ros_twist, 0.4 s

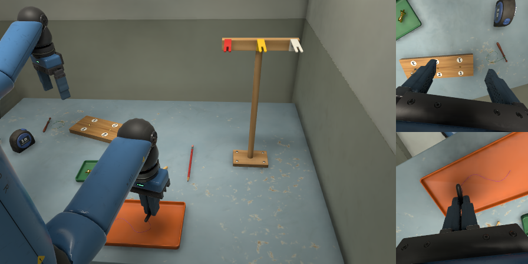R 380 -78 72, 3 2 -100, -34 94 1, 7. L 469 432 202, 0 0 -100, 0 100 0, 94. Base. Camera 63 -500 661, 63 52 -58, 62 -78 -3

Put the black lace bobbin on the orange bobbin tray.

right_twist: {linear: {x: 0.020, y: -0.046, z: -0.097}, angular: {x: -0.02, y: 0.09, z: 0.00}}
right_gripper: {position: 0.006}
left_twist: {linear: {x: 0.000, y: 0.000, z: 0.000}, angular: {x: 0.00, y: 0.00, z: 0.00}}
left_gripper: {position: 0.094}
cmd_vel: {linear: {x: 0.000, y: 0.000}, angular: {z: 0.000}}
